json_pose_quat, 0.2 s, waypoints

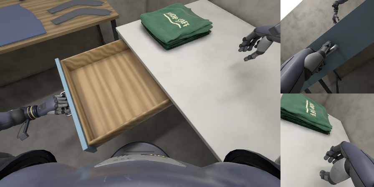R 480 -403 927, 9 0 -100, 100 -1 9, 30, tips 15 25 124, 21 69 125, 4 70 125, -12 70 121, -28 72 109. L 365 349 674, 29 -65 -70, -28 64 -71, 0, tips 64 -97 79, 23 -52 74, 5 -48 72, -12 -48 69, -29 -50 78. Base. Head 0 60. Camera 117 -2 1251, 50 0 -87, 0 -100 0
{"right": {"position": [0.480, -0.403, 0.927], "rotation": [0.032, 0.710, 0.703, 0.030], "gripper": 0.030, "thumb": [0.015, 0.025, 0.124], "index": [0.021, 0.069, 0.125], "middle": [0.004, 0.070, 0.125], "ring": [-0.012, 0.070, 0.121], "little": [-0.028, 0.072, 0.109]}, "left": {"position": [0.365, 0.349, 0.674], "rotation": [0.080, -0.191, 0.903, -0.377], "gripper": 0.000, "thumb": [0.064, -0.097, 0.079], "index": [0.023, -0.052, 0.074], "middle": [0.005, -0.048, 0.072], "ring": [-0.012, -0.048, 0.069], "little": [-0.029, -0.050, 0.078]}, "base": [0.000, 0.000, 0.000], "head": [-0.002, 1.048]}

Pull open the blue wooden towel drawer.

{"right": {"position": [0.479, -0.402, 0.928], "rotation": [0.033, 0.711, 0.702, 0.029], "thumb": [0.015, 0.024, 0.124]}, "left": {"position": [0.365, 0.354, 0.676], "rotation": [0.084, -0.193, 0.899, -0.385], "thumb": [0.064, -0.096, 0.079], "index": [0.023, -0.080, 0.104], "middle": [0.005, -0.082, 0.111], "ring": [-0.013, -0.073, 0.104], "little": [-0.031, -0.067, 0.090]}, "base": [0.000, 0.000, 0.001]}
